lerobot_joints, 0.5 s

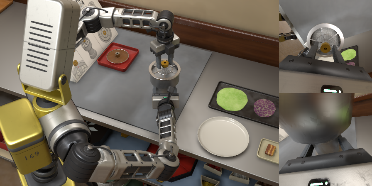R joints 58 10 -87 67 -137 -5 18, 552 159 82, 47 87 -17, 88 -47 0, 74. L joints 104 25 -99 67 -77 92 134, 550 158 226, 0 0 -100, 100 6 0, 46. Torso joints 424. Base. Camera -73 -859 1250, 31 63 -71, 88 -47 -3
{"right_j1.pos": 57.8, "right_j2.pos": 9.6, "right_j3.pos": -87.4, "right_j4.pos": 66.7, "right_j5.pos": -136.9, "right_j6.pos": -5.0, "right_j7.pos": 18.1, "right_grip.pos": 68, "left_j1.pos": 103.8, "left_j2.pos": 25.3, "left_j3.pos": -99.3, "left_j4.pos": 66.9, "left_j5.pos": -77.3, "left_j6.pos": 91.9, "left_j7.pos": 134.4, "left_grip.pos": 42, "t1.pos": 424.5, "forward.pos": 0.0, "left.pos": 0.0, "turn_left.pos": 0.0}

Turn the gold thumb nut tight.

{"right_j1.pos": 57.9, "right_j2.pos": 9.6, "right_j3.pos": -87.3, "right_j4.pos": 66.7, "right_j5.pos": -136.9, "right_j6.pos": -4.9, "right_j7.pos": 18.1, "right_grip.pos": 59, "left_j1.pos": 104.4, "left_j2.pos": 25.1, "left_j3.pos": -100.5, "left_j4.pos": 66.9, "left_j5.pos": -76.4, "left_j6.pos": 91.3, "left_j7.pos": 162.1, "left_grip.pos": 42, "t1.pos": 424.5, "forward.pos": -0.3, "left.pos": 0.0, "turn_left.pos": 0.0}
